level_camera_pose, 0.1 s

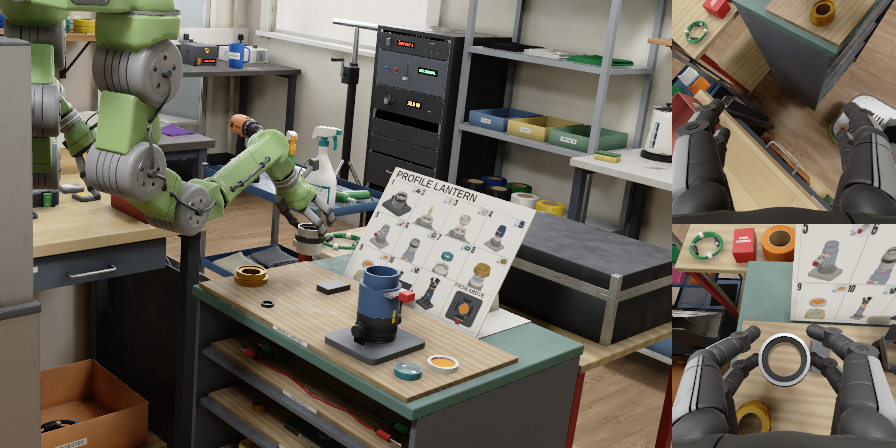R -1 593 2015, 44 76 47, 72 1 -69, 50, tips 18 -33 147, 18 33 147, -18 36 147, -18 -35 147. L -485 544 2109, 63 77 7, -16 22 -96, 126, tips 18 74 147, 18 -74 147, -18 -74 147, -18 74 147. Base. Camera 744, 2 28 96, 100 -8 0
R500648754544576547572501431050t500500500i500500500m500500500r500500500 L379636777563577507484522404126t500500500i500500500m500500500r500500500 B500500500

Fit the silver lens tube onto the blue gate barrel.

R507641743547577542565501424050m500491498r500510498
